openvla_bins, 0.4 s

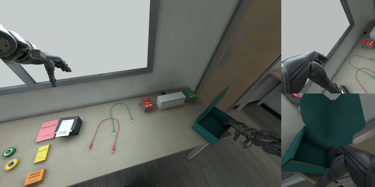R 537 226 632, 14 56 82, -13 -81 58, 81, tips 13 -10 103, 18 89 104, 3 90 105, -11 90 102, -24 88 86. L -311 -67 414, 0 72 70, -3 70 -71, 81, tips 13 10 103, 18 -89 104, 3 -90 105, -11 -90 102, -24 -88 86. Base. Head 2 44. Camera 714, 0 -71 -70

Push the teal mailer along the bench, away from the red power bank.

114 151 124 107 87 103 255 128 128 128 128 128 128 128 128 128 128 128 128 128 128 128 128 128 128 128 128 128 255 128 128 128 128 128 128 128 128 128 128 128 128 128 128 128 128 128 128 128 128
